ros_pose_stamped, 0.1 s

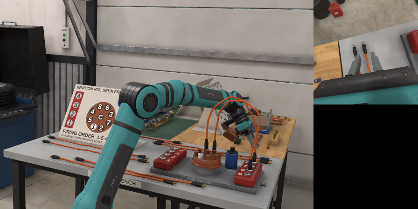R 820 -405 77, 2 -56 -83, -100 -5 1, 30. Base. Camera -795 -722 539, 87 45 -18, 46 -88 5
pose: {position: {x: 0.8204, y: -0.4054, z: 0.0774}, orientation: {x: 0.692, y: -0.659, z: 0.210, w: 0.205}}
gripper: {position: 0.0296}
base: {forward: 0.0000, left: 0.0000, turn_left: 0.000}

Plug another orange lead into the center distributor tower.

pose: {position: {x: 0.8223, y: -0.4081, z: 0.0756}, orientation: {x: 0.695, y: -0.653, z: 0.220, w: 0.206}}
